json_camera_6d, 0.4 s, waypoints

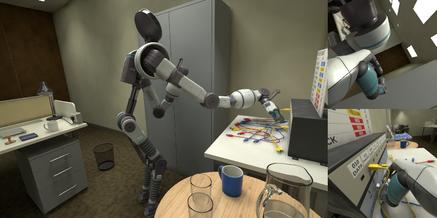R 813 86 1103, 51 83 -23, -65 20 -73, 0, tips 22 45 133, 27 73 137, 9 56 79. L -5 -419 1565, -25 -39 89, 97 -13 21, 7, tips 24 -39 133, 26 -78 136, 9 -54 93. Base. Camera 1251, -7 -97 -24
{"right": {"position": [0.813, 0.086, 1.103], "rotation": [0.560, -0.525, -0.641, -0.651, 0.200, -0.733], "gripper": 0.000, "thumb": [0.022, 0.045, 0.133], "index": [0.027, 0.073, 0.137], "middle": [0.009, 0.056, 0.079]}, "left": {"position": [-0.005, -0.419, 1.565], "rotation": [-0.036, -0.910, -0.413, 0.968, -0.134, 0.210], "gripper": 0.007, "thumb": [0.024, -0.039, 0.133], "index": [0.026, -0.078, 0.136], "middle": [0.009, -0.054, 0.093]}, "base": [0.000, 0.000, 0.000]}

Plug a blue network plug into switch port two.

{"right": {"position": [0.815, 0.089, 1.102], "rotation": [0.544, -0.519, -0.659, -0.674, 0.196, -0.712], "gripper": 0.000, "thumb": [0.025, 0.056, 0.128], "index": [0.028, 0.062, 0.131], "middle": [0.009, 0.056, 0.078]}, "left": {"position": [-0.005, -0.419, 1.565], "rotation": [-0.036, -0.910, -0.413, 0.969, -0.133, 0.210], "gripper": 0.007, "thumb": [0.024, -0.039, 0.133], "index": [0.026, -0.077, 0.135], "middle": [0.009, -0.054, 0.092]}, "base": [0.000, 0.000, 0.000]}
